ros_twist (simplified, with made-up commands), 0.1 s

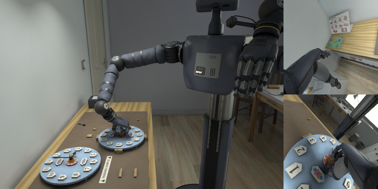R 362 -364 44, -4 -7 -100, -88 47 0, 9, tips 17 29 106, 18 62 108, 7 43 68, -10 40 61, -21 39 55. L 476 269 455, 0 0 -100, -100 0 0, 96, tips 15 12 123, 21 -106 124, 4 -106 125, -12 -107 122, -28 -104 102. Base. Camera 1042 403 607, -71 -64 -30, -66 75 -2

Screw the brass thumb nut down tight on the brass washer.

right_twist: {linear: {x: 0.005, y: -0.002, z: 0.000}, angular: {x: -0.02, y: 0.01, z: -1.94}}
right_gripper: {position: 0.000}
right_thumb: {thumb_x: 0.000, thumb_y: 0.000, thumb_z: 0.000}
right_index: {index_x: 0.000, index_y: 0.000, index_z: 0.000}
right_middle: {middle_x: 0.000, middle_y: 0.000, middle_z: 0.000}
right_ring: {ring_x: 0.000, ring_y: 0.000, ring_z: 0.000}
right_little: {little_x: 0.000, little_y: 0.000, little_z: 0.000}
left_twist: {linear: {x: 0.000, y: 0.000, z: 0.000}, angular: {x: 0.00, y: 0.00, z: 0.00}}
left_gripper: {position: 0.096}
left_thumb: {thumb_x: 0.000, thumb_y: 0.000, thumb_z: 0.000}
left_index: {index_x: 0.000, index_y: 0.000, index_z: 0.000}
left_middle: {middle_x: 0.000, middle_y: 0.000, middle_z: 0.000}
left_ring: {ring_x: 0.000, ring_y: 0.000, ring_z: 0.000}
left_little: {little_x: 0.000, little_y: 0.000, little_z: 0.000}
cmd_vel: {linear: {x: 0.000, y: 0.000}, angular: {z: 0.00}}
